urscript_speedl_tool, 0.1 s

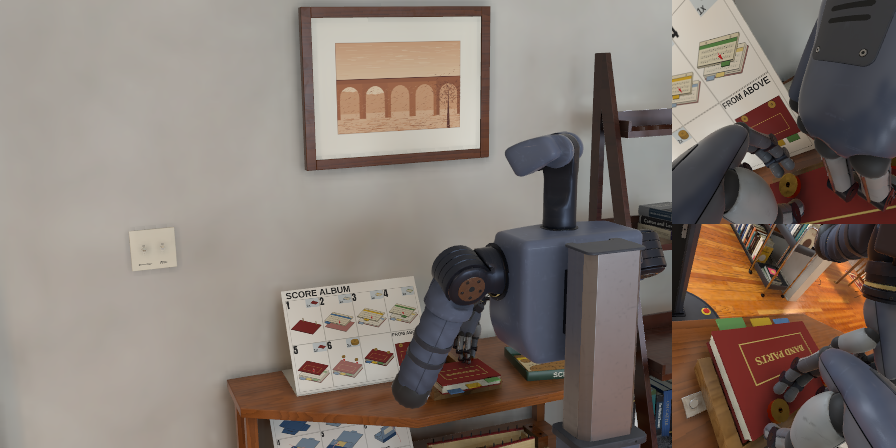R 360 817 1995, 0 100 0, -57 0 -82, 31, tips 15 24 124, 23 70 125, 7 69 125, -10 40 66, -22 39 59. L 256 816 1961, 0 100 0, 54 0 -84, 31, tips 15 -24 125, 24 -70 126, 7 -70 126, -10 -40 66, -21 -39 60. Base. Camera 886, -1 20 98, 100 3 0

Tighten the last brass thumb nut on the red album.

speedl(in_tool([0.000, 0.000, 0.000, 0.00, 0.00, 0.00]), a=5) # right
rq_move(183) # right
set_thumb([0.003, 0.031, -0.001]) # right
set_index([0.000, -0.025, 0.000]) # right
set_middle([0.000, -0.032, -0.001]) # right
set_ring([0.000, 0.000, 0.000]) # right
set_little([0.000, 0.000, 0.000]) # right
speedl(in_tool([0.000, 0.000, 0.000, 0.00, 0.00, 0.00]), a=5) # left
rq_move(188) # left
set_thumb([0.001, -0.029, 0.000]) # left
set_index([0.000, 0.030, 0.000]) # left
set_middle([0.000, 0.030, 0.000]) # left
set_ring([0.000, 0.000, 0.000]) # left
set_little([0.000, 0.000, 0.000]) # left
set_base([0.000, 0.000, 0.00])
